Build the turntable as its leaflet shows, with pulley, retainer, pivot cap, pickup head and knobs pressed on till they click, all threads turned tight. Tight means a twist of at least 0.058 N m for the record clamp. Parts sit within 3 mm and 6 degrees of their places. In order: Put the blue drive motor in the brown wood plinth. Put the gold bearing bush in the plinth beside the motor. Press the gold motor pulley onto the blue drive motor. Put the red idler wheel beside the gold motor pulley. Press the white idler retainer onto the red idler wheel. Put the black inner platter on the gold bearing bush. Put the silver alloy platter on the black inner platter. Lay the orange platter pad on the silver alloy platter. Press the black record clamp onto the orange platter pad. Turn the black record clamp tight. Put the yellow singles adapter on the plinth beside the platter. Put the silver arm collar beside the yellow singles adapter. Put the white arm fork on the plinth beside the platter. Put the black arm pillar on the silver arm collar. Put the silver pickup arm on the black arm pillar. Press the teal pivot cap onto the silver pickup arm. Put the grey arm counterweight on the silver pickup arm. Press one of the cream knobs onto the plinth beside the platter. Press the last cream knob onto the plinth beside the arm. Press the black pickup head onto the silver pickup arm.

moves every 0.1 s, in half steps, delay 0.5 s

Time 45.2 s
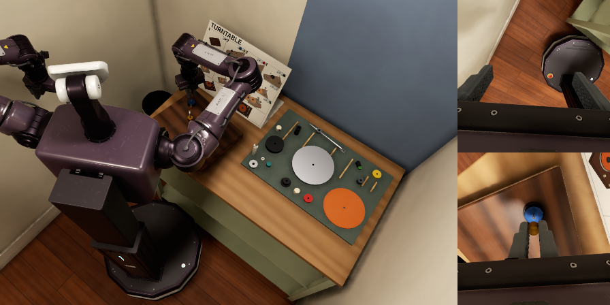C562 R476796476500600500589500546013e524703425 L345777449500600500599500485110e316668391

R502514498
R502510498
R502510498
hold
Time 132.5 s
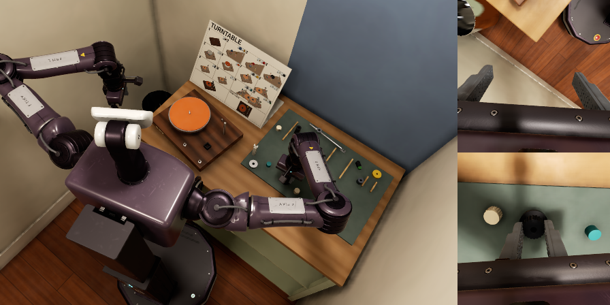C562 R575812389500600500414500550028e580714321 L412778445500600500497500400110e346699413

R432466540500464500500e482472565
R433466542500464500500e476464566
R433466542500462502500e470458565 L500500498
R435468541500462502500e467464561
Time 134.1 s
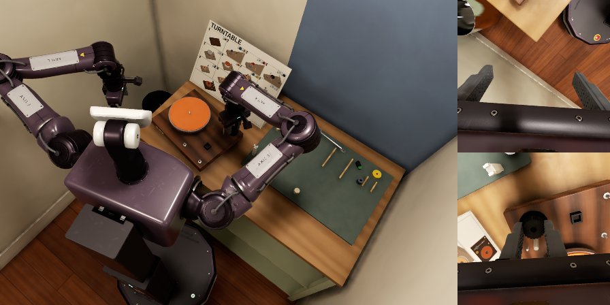C562 R518783427501600500418501443028e557689369 L412778445500600500497500400110e346699413

R437504541500464502500
R437504541502464502500
R438504539502464500500
R444504536502466500500
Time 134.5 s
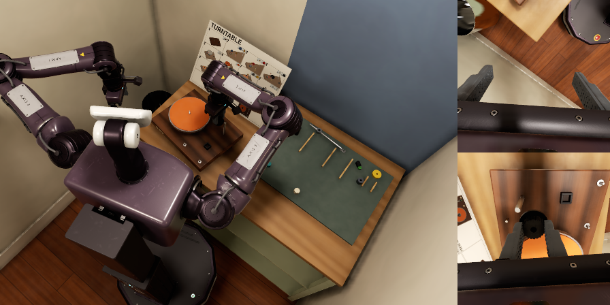C562 R504781437501600500438500422028e544688379 L412778445500600500497500400110e346699413

R454502527500474500500
R469500516500482500500
R485500507502490502500
hold
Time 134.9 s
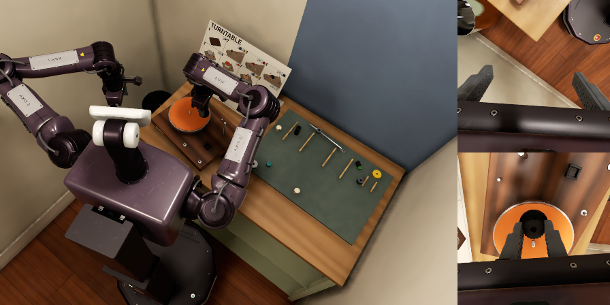C562 R489782447500600500462500407028e529689387 L412778445500600500497500400110e346698413

hold
hold
hold
hold
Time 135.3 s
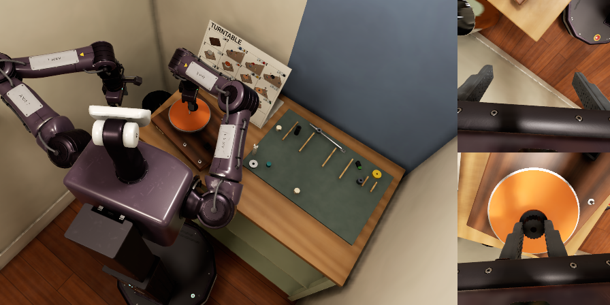C562 R478783454501600500482500402028e516690392 L411778445500600500497500400110e346698413

hold
R503498495
hold
hold
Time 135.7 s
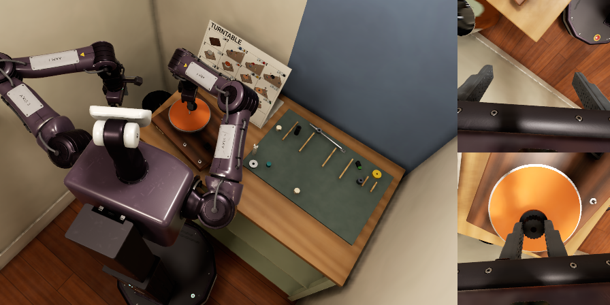C562 R478783454500600501483501401028e517690392 L412778445500600500497500400110e347698413

hold
hold
R489514498498500498500
R480530500
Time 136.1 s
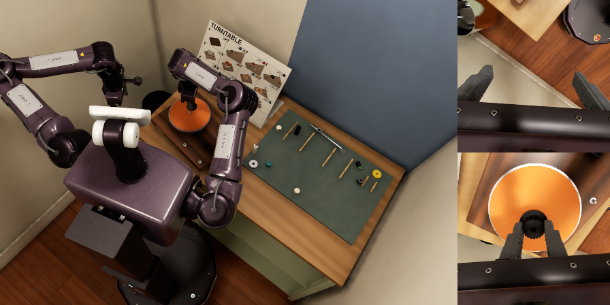C562 R478783454500600501483501401028e517690392 L412778445500600500497500400110e346698413

R484532499
R496526499
R504520497500500502500
R503514495
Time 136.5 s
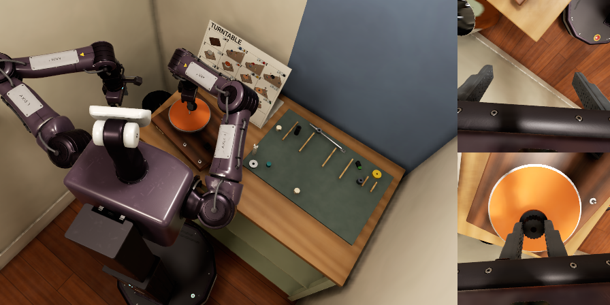C562 R478784454500600501483501401028e517690392 L412778445500600500497500400110e346698413

R501510496
R499510496
hold
hold
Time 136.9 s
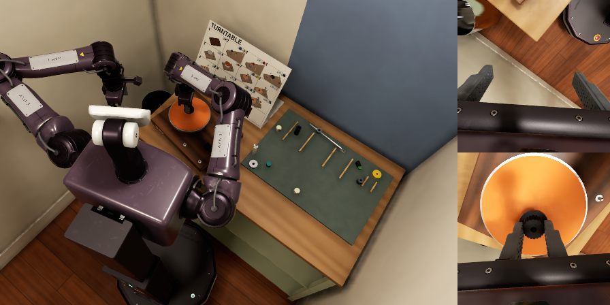C562 R475791455501600499483500401028e513695394 L411778445500600500497500400110e346698413

hold
R503498495
R503500495
R502508498
